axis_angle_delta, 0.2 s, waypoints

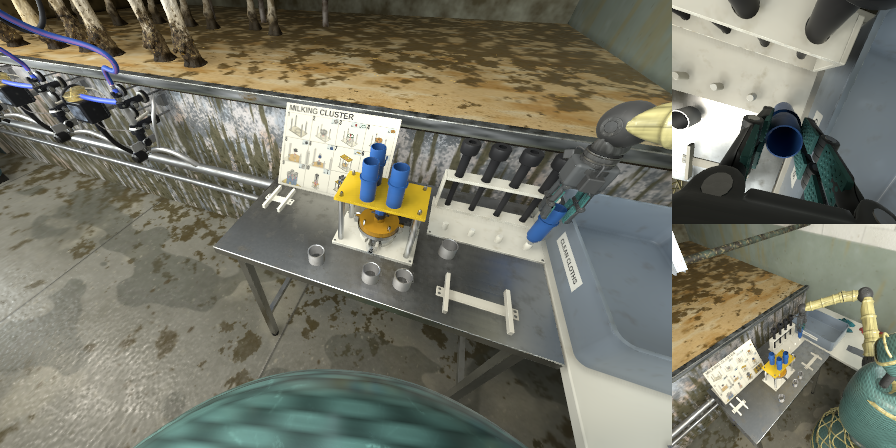R 682 -520 167, 0 0 -100, -26 -97 0, 37. Camera 131 7 624, 70 7 -71, 10 -100 0

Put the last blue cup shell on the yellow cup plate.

position: 0.2 2.1 4.6; rotation: -0.65 0.74 0.17 0.2; gripper: 2.8
